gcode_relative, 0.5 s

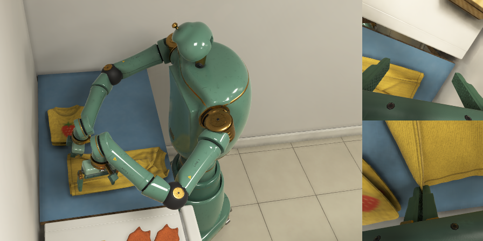R 577 -40 56, 24 -17 -95, 22 97 -12, 4. L 531 264 240, 14 2 -99, 99 10 14, 110. Base. Camera 666 1210 1620, -28 -62 -73, -94 31 10

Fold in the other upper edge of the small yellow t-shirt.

T1 G91 G1 X3.9 Y32.8 Z-14.3 A-5.0 B-2.7 C2.2 S1.8
